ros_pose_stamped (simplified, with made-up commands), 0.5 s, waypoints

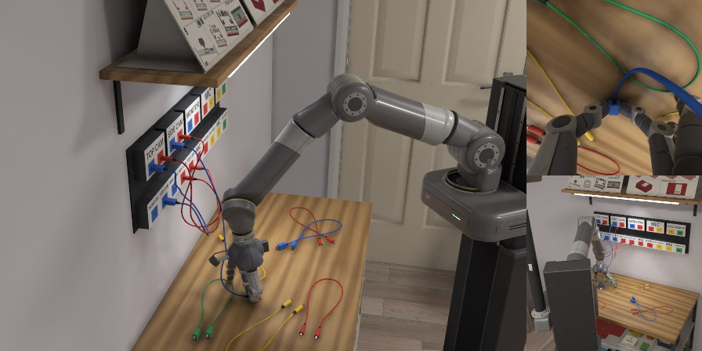R 648 -130 807, -11 3 -99, -4 -100 -3, 13, tips 0 -19 175, 30 106 171, 0 17 177, -30 105 171. Base. Camera 1164 1232 1852, -34 -84 -42, -93 37 1
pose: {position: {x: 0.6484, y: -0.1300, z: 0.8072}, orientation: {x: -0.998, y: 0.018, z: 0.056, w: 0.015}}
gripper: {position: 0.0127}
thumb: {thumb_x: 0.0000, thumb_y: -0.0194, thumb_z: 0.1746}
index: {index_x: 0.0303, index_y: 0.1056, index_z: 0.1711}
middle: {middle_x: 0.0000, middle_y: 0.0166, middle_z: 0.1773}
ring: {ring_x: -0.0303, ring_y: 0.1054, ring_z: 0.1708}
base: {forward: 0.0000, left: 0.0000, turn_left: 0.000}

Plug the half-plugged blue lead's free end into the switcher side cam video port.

pose: {position: {x: 0.6487, y: -0.1302, z: 0.8349}, orientation: {x: -0.998, y: 0.018, z: 0.056, w: 0.015}}
gripper: {position: 0.0003}
thumb: {thumb_x: 0.0000, thumb_y: 0.0106, thumb_z: 0.1593}
index: {index_x: 0.0303, index_y: 0.0954, index_z: 0.1759}
middle: {middle_x: 0.0000, middle_y: -0.0277, middle_z: 0.1502}
ring: {ring_x: -0.0303, ring_y: 0.0954, ring_z: 0.1758}
base: {forward: -0.0001, left: 0.0000, turn_left: 0.000}
